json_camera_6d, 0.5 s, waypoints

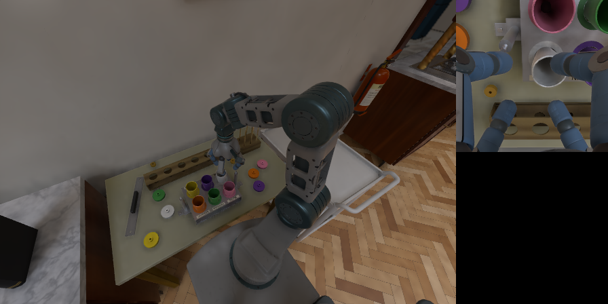R -9 54 745, 1 66 75, -96 -21 19, 61, tips 0 -40 157, 39 0 157, 0 40 157, -39 0 157. Base. Camera 753, 0 -65 -76
{"arm": {"position": [-0.009, 0.054, 0.745], "rotation": [-0.283, 0.719, -0.635, -0.959, -0.208, 0.191], "gripper": 0.061, "thumb": [0.000, -0.040, 0.157], "index": [0.039, 0.000, 0.157], "middle": [0.000, 0.040, 0.157], "ring": [-0.039, 0.000, 0.157]}, "base": [0.000, 0.000, 0.000]}

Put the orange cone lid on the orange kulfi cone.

{"arm": {"position": [0.102, 0.041, 0.795], "rotation": [-0.284, 0.724, -0.629, -0.959, -0.212, 0.189], "gripper": 0.064, "thumb": [0.000, -0.041, 0.158], "index": [0.041, 0.000, 0.157], "middle": [0.000, 0.042, 0.157], "ring": [-0.041, 0.000, 0.157]}, "base": [0.000, 0.000, 0.000]}
